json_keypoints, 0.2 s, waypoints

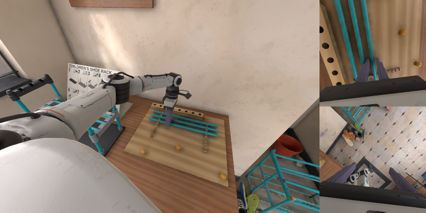R 300 -420 266, 0 0 -100, -57 -82 0, 128. L 554 339 28, -20 -7 -98, -91 -35 21, 25. Base. Head 40 40. Camera 135 55 573, 59 49 -64, 64 -77 0
{"right": {"points": [300.0, -420.1, 386.1, 342.5, -359.0, 266.4, 258.1, -480.5, 265.9]}, "left": {"points": [577.0, 347.7, 145.6, 532.9, 331.1, 33.0, 574.3, 346.9, 23.6]}, "base": [0.0, 0.0, 0.000], "head": [0.699, 0.696]}

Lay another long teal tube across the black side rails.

{"right": {"points": [300.1, -420.2, 386.1, 342.6, -359.1, 266.3, 258.1, -480.6, 265.8]}, "left": {"points": [577.1, 347.4, 145.9, 544.6, 335.2, 30.6, 563.0, 342.3, 26.4]}, "head": [0.696, 0.696]}
